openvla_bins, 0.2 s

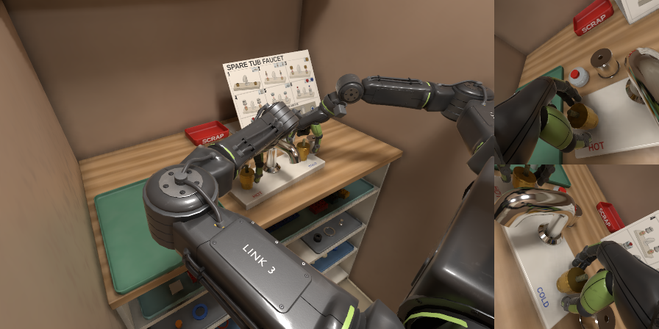R 182 -55 841, 3 82 57, -96 -15 26, 55, tips 15 12 124, 23 82 126, 6 81 125, -10 41 59, -22 40 53. L -1 25 725, 1 82 57, 76 36 -54, 54, tips 15 -12 124, 24 -81 125, 6 -81 125, -10 -41 59, -22 -41 53. Base. Camera 505, -1 -82 -57

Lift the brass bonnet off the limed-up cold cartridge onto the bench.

128 128 128 130 183 166 145 128 129 128 128 127 128 128 128 128 128 128 129 128 128 129 128 128 128 129 183 166 145 128 127 128 128 128 128 128 128 128 128 128 129 128 128 129 128 128 128
